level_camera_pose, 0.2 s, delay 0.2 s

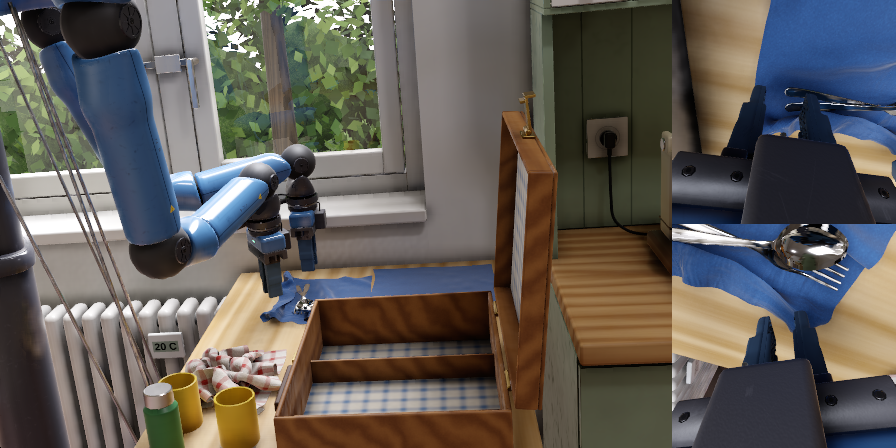R -186 602 1622, 0 100 5, 42 4 -91, 20. L -117 607 1776, 0 100 0, -11 0 -99, 34. Base. Camera 659, -3 28 96, 100 10 0
R454650655500600505542504409020 L471652694500600500489500401034 B500500500

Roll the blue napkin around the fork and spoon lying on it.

R450651653500600502514502401020 L464653695500600500489500401034
